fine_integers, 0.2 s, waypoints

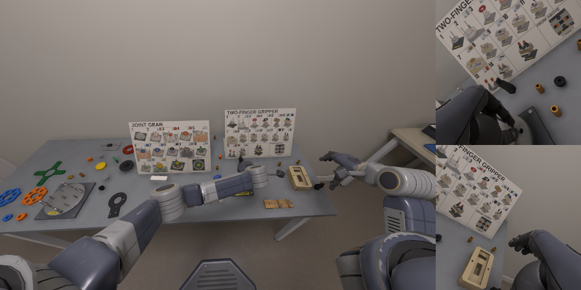R 407 -444 251, 17 -3 -98, 97 -18 18, 96, tips 15 -12 123, 21 106 124, 4 106 125, -13 107 122, -28 104 102. L 500 -174 89, 5 -1 -100, -100 0 -5, 0, tips 15 -39 124, 16 -57 126, 6 -44 68, -10 -42 60, -22 -41 54. Base. Head -3 46. Camera 114 -7 727, 69 -3 -72, -5 -100 0
40683,-44402,25067,23049,19247,1722,9600,1495,-1204,12306,2111,10565,12424,394,10633,12532,-1255,10669,12163,-2815,10436,10223,50033,-17407,8915,-22025,21983,-659,0,1522,-3858,12439,1617,-5679,12634,633,-4388,6753,-975,-4160,5986,-2152,-4053,5415,0,0,0,-492,7997

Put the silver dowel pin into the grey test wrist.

40660,-44397,25067,23043,19243,1714,9600,1492,-1200,12307,2113,10562,12425,393,10631,12533,-1256,10666,12164,-2815,10434,10224,49891,-17405,8639,-21897,21854,-1125,0,1591,-4473,12250,1699,-5110,12473,625,-4375,6797,-988,-4182,5983,-2120,-4052,5405,0,6,0,-491,7997
